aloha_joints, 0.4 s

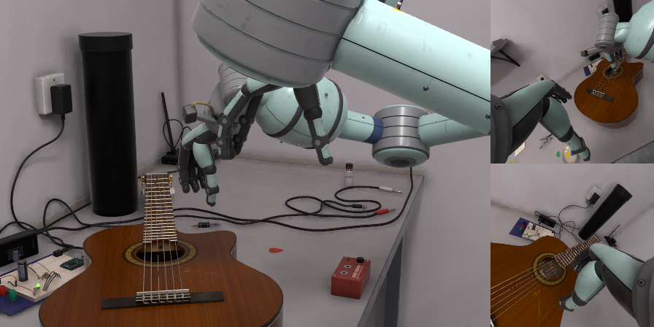R joints 66 24 -52 85 25 -106 72, 666 -199 231, -1 0 -100, 79 -61 -1, 62, tips 16 9 125, 21 88 125, 4 84 125, -12 84 121. L joints 116 28 -90 123 78 -91 95, 452 34 379, 0 0 -100, -100 0 0, 96, tips 15 12 123, 21 -106 124, 4 -106 125, -13 -107 122. Torso joints 410. Camera 202 802 593, 34 -90 -27, -93 -36 0
[2.018, 0.495, -1.571, 2.152, 1.359, -1.590, 1.654, 1.00, 0.015, 0.012, 0.123, 0.021, -0.106, 0.124, 0.004, -0.106, 0.125, -0.013, -0.107, 0.122, 1.145, 0.423, -0.910, 1.491, 0.433, -1.848, 1.264, 0.65, 0.016, 0.009, 0.125, 0.021, 0.088, 0.125, 0.004, 0.084, 0.125, -0.012, 0.084, 0.121, 0.410]

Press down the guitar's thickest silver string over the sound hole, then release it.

[2.018, 0.496, -1.571, 2.152, 1.359, -1.590, 1.654, 1.00, 0.015, 0.012, 0.123, 0.021, -0.106, 0.124, 0.004, -0.106, 0.125, -0.013, -0.107, 0.122, 1.145, 0.423, -0.910, 1.490, 0.432, -1.848, 1.264, 1.00, 0.015, -0.009, 0.124, 0.021, 0.106, 0.124, 0.004, 0.106, 0.125, -0.012, 0.103, 0.122, 0.410]
